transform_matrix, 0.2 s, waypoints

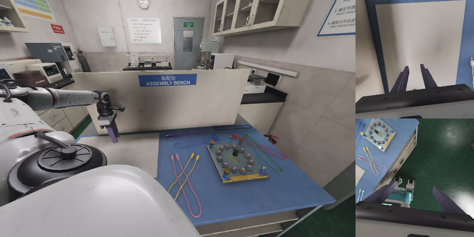R 335 -164 525, 0 0 -100, 0 -100 0, 128. L 144 721 103, 1 0 -100, -42 -91 0, 40. Base. Head 54 32. Camera 123 72 575, 50 68 -53, 81 -59 0
right matrix: 1.000 0.000 0.000 0.335 0.000 -1.000 0.001 -0.164 0.000 -0.001 -1.000 0.525; gripper: 0.128
left matrix: 0.907 -0.420 0.006 0.144 -0.420 -0.907 -0.003 0.721 0.007 0.000 -1.000 0.103; gripper: 0.040
base: 0.000 0.000 0.000
head: 0.938 0.558

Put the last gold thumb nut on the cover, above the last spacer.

right matrix: 1.000 0.000 0.000 0.335 0.000 -1.000 0.000 -0.164 0.000 0.000 -1.000 0.525
left matrix: 0.980 -0.197 -0.001 0.094 -0.197 -0.980 0.003 0.757 -0.001 -0.002 -1.000 0.103
